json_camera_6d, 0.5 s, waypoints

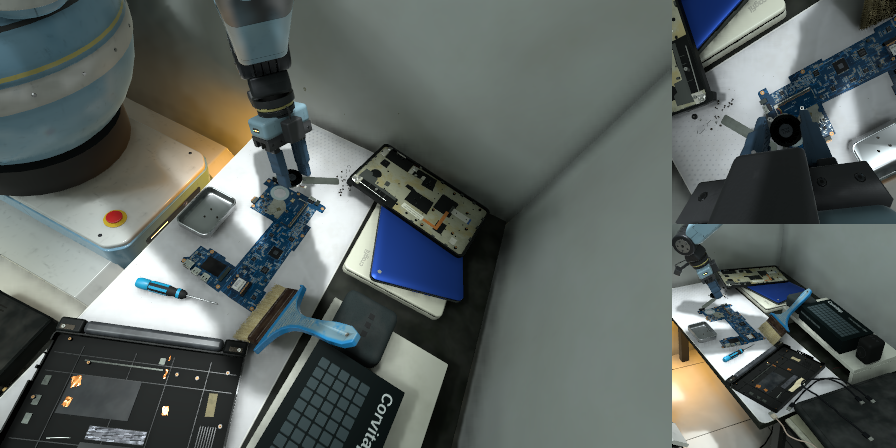R -80 -94 663, 16 78 60, -70 52 -48, 39. Camera 595, 17 -54 -82
{"arm": {"position": [-0.080, -0.094, 0.663], "rotation": [0.691, 0.347, -0.634, -0.705, 0.519, -0.483], "gripper": 0.039}}

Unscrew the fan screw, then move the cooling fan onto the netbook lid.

{"arm": {"position": [0.085, -0.023, 0.642], "rotation": [0.881, 0.127, -0.456, -0.395, 0.727, -0.562], "gripper": 0.034}}
